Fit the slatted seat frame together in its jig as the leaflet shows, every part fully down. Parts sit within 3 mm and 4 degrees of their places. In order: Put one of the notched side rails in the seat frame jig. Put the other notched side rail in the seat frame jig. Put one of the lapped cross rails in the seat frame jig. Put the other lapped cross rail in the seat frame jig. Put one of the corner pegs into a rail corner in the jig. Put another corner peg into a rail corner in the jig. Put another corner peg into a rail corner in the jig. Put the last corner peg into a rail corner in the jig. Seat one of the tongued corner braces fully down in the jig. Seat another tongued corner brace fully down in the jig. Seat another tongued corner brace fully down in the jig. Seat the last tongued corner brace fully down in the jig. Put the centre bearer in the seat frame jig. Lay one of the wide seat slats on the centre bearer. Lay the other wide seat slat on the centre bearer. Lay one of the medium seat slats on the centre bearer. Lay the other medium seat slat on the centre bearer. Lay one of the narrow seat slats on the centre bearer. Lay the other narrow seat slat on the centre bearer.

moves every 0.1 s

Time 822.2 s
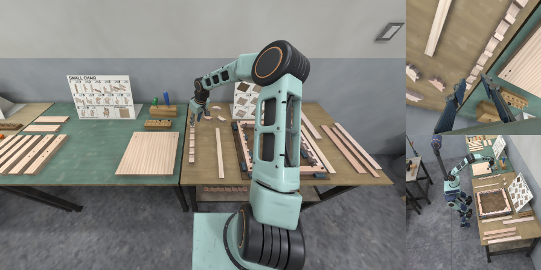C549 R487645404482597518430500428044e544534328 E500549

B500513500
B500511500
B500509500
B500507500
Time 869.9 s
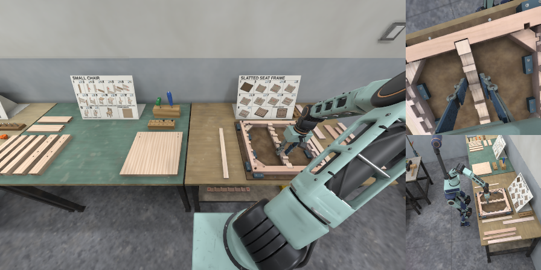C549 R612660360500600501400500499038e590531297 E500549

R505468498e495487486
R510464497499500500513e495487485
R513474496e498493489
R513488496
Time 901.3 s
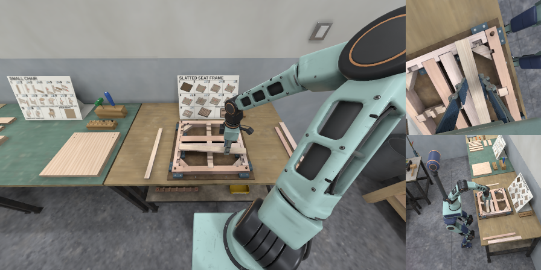C549 R530649355500600500496500400033e567519303 E500549

R493509500500494501500
R497506500
R499502500500499500500
hold
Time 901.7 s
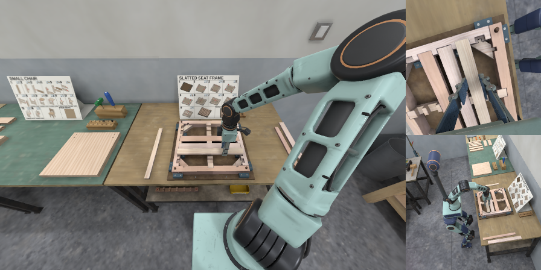C549 R528652355500600499502499400033e567520305 E500549

hold
hold
hold
R500504500508500501500
R499507500515500502500
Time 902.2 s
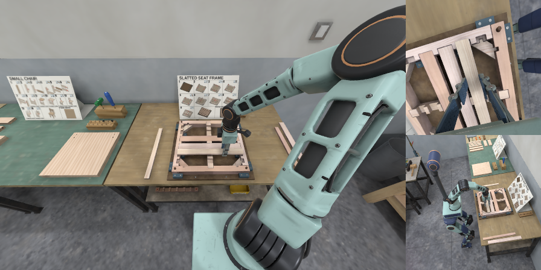C549 R528653355499600507502507400033e566519304 E500549

R498507498512500502500
R499506499
R503504500500500501500
R505501500
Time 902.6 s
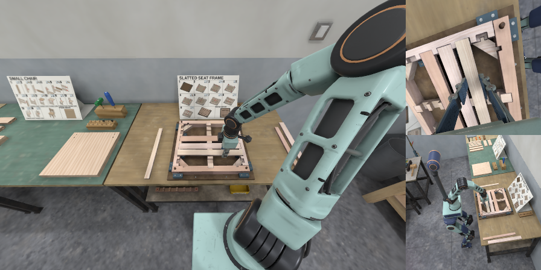C549 R528655355497599514502514401033e562516302 E500549

R503501500500500499500
R501503500500500498500
R500502498500500498500
R500501496499500499500
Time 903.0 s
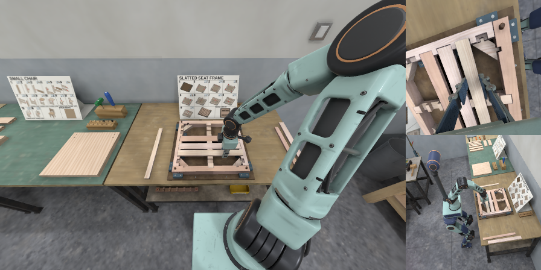C549 R528656354499599514503514401033e561516302 E500549

R500502498495500499500
R500503501491500500500
R500504502490500501500
R500504502492500501500
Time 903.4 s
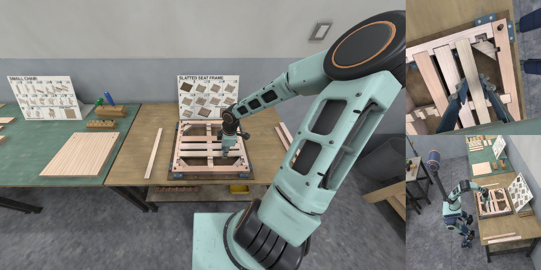C549 R528657355500600502502502400033e565521307 E500549

R500504502496500500500
R499504501
hold
R500502500
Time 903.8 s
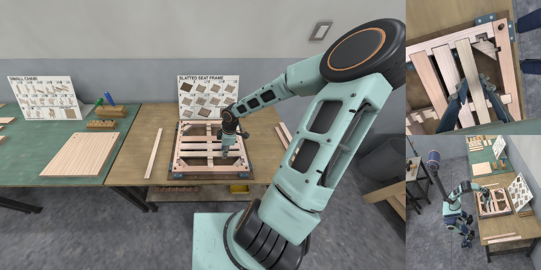C549 R528658355500600500503500400033e567523310 E500549

hold
hold
R500502500500500500510
R500502500500500500505
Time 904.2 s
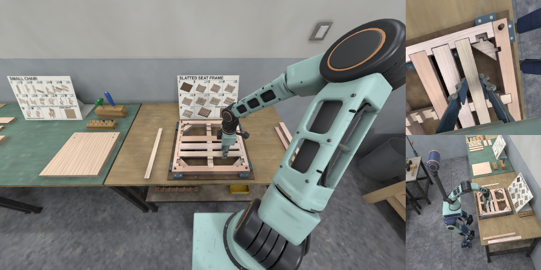C549 R528658355500600499503499400036e567523310 E500549

hold
hold
hold
hold
R500489500
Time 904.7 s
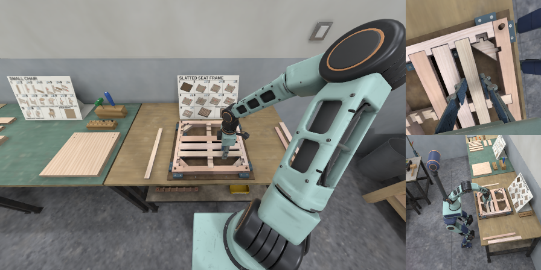C549 R528658355500600499503499400038e567524310 E500549

R503479500500502500504
R520476501500508500500
R537479503500514500500e513491475
R547487504500518500500e516495478
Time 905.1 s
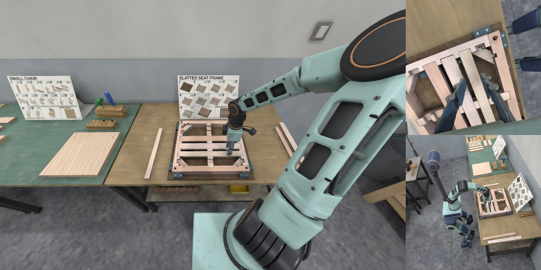C549 R536649356500600500491500400042e569519301 E500549

R548495504500519500500
R549499504500520500500
R549500504500519500500
R550500504500520499500
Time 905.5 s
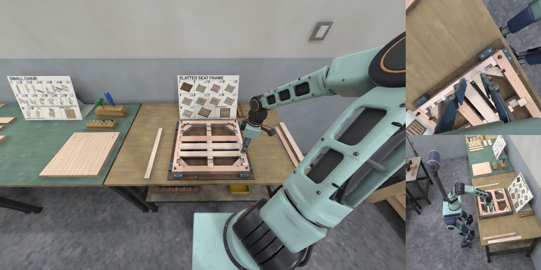C549 R554648358499600500466500406042e575519295 E500549

R549501504499520499500
R548500504500519499500
R549500503500519499500e515507494
R549500503500519500500
